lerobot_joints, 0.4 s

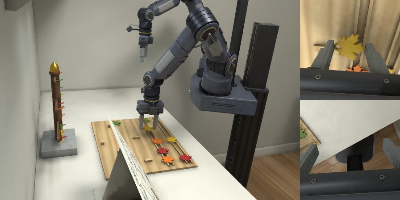R joints -30 37 4 89 -21 67 44, 445 3 286, 0 0 -100, 0 -100 0, 110. L joints 57 42 32 118 101 -37 -29, 361 367 51, 5 2 -100, -91 -42 -5, 53. Torso joints 575. Base. Camera 252 1440 591, 9 -93 -36, -99 -12 6
{"right_j1.pos": -29.9, "right_j2.pos": 37.4, "right_j3.pos": 4.3, "right_j4.pos": 88.8, "right_j5.pos": -21.0, "right_j6.pos": 66.8, "right_j7.pos": 44.2, "right_grip.pos": 100, "left_j1.pos": 56.8, "left_j2.pos": 41.6, "left_j3.pos": 32.0, "left_j4.pos": 117.8, "left_j5.pos": 100.9, "left_j6.pos": -37.2, "left_j7.pos": -29.4, "left_grip.pos": 48, "t1.pos": 574.7, "forward.pos": 0.0, "left.pos": 0.0, "turn_left.pos": 0.0}

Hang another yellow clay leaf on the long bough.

{"right_j1.pos": -30.0, "right_j2.pos": 37.3, "right_j3.pos": 4.3, "right_j4.pos": 88.7, "right_j5.pos": -21.0, "right_j6.pos": 67.0, "right_j7.pos": 44.1, "right_grip.pos": 100, "left_j1.pos": 50.4, "left_j2.pos": 42.5, "left_j3.pos": 31.2, "left_j4.pos": 117.4, "left_j5.pos": 76.6, "left_j6.pos": -34.8, "left_j7.pos": -4.3, "left_grip.pos": 43, "t1.pos": 573.4, "forward.pos": 0.0, "left.pos": 0.0, "turn_left.pos": 0.0}
